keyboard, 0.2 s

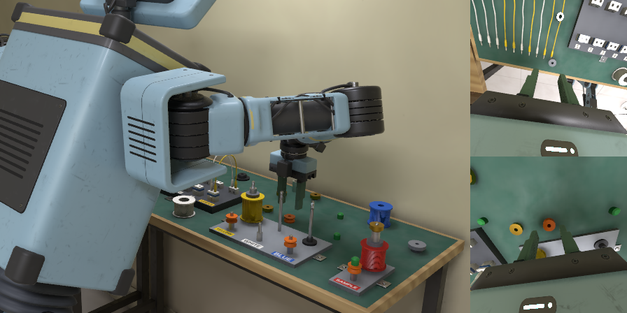R 157 551 1377, 0 100 0, 75 0 -67, 42. L -320 444 1607, -1 100 0, 73 0 -68, 39. Base. Camera 605, 1 30 95, 100 -3 0

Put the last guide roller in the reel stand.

R> f10 e1
